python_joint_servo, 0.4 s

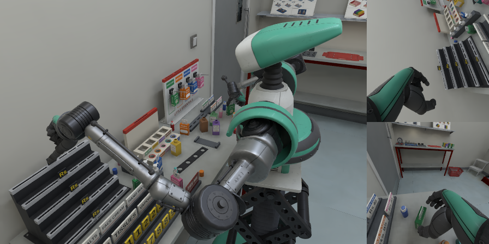R joints 92 113 -119 117 -150 81 -17, 243 -643 906, 38 -32 -87, -65 -76 0, 61, tips 15 9 124, 21 85 125, 4 85 126, -12 85 121, -27 82 110. L joints 66 78 -30 90 99 -70 -74, 536 452 1250, 64 27 -72, -38 92 1, 24, tips 15 -20 124, 15 -74 126, 6 -43 74, -10 -40 66, -22 -39 59. Torso joints 314. Base. Camera 12 887 1675, 30 -81 -51, -94 -33 -3
right.servo_j([1.614, 1.975, -2.085, 2.042, -2.613, 1.414, -0.304])
right.gripper.move(0.061)
right.move_thumb(0.015, 0.009, 0.124)
right.move_index(0.021, 0.085, 0.125)
right.move_middle(0.004, 0.085, 0.126)
right.move_ring(-0.012, 0.085, 0.121)
right.move_little(-0.027, 0.082, 0.110)
left.servo_j([1.147, 1.370, -0.517, 1.572, 1.731, -1.229, -1.296])
left.gripper.move(0.024)
left.move_thumb(0.015, -0.020, 0.124)
left.move_index(0.015, -0.074, 0.126)
left.move_middle(0.006, -0.043, 0.074)
left.move_ring(-0.010, -0.040, 0.066)
left.move_little(-0.022, -0.039, 0.059)
torso.move(0.314)
base.move(0.000, 0.000, 0.000)

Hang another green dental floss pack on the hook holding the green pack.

right.servo_j([1.554, 1.870, -2.104, 1.930, -2.596, 1.334, -0.244])
right.gripper.move(0.035)
right.move_thumb(0.015, 0.020, 0.124)
right.move_index(0.021, 0.076, 0.125)
right.move_middle(0.004, 0.079, 0.125)
right.move_ring(-0.012, 0.075, 0.121)
right.move_little(-0.027, 0.077, 0.109)
left.servo_j([1.144, 1.370, -0.518, 1.573, 1.731, -1.227, -1.296])
left.move_index(0.015, -0.074, 0.125)
left.move_middle(0.006, -0.044, 0.074)
left.move_little(-0.021, -0.039, 0.059)
torso.move(0.315)
